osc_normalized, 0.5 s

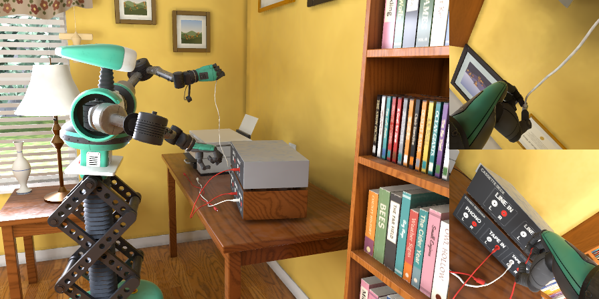R 467 -99 954, 36 -4 -93, 92 19 35, 12, tips 17 28 107, 17 66 108, 7 43 75, -10 40 66, -21 39 60. L 529 270 1340, 56 79 26, -81 58 0, 1, tips 18 -35 107, 18 -57 108, 7 -45 63, -10 -43 56, -22 -42 51. Base. Camera 315 -1656 1380, 12 97 -22, 99 -12 0

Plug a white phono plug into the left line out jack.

[-0.240, 0.477, -0.236, 0.485, 0.049, -0.275, 0.76, 0.000, 0.000, 0.000, 0.000, 0.000, 0.000, 0.000, 0.000, 0.000, 0.000, 0.000, 0.000, 0.000, 0.000, 0.000, -0.157, -0.308, 0.002, 0.002, -0.003, -0.098, 1.00, -0.001, 0.041, 0.020, -0.006, -0.028, 0.015, 0.000, 0.000, 0.000, 0.000, 0.000, 0.000, 0.000, 0.000, 0.000, 0.000, 0.000, 0.000]
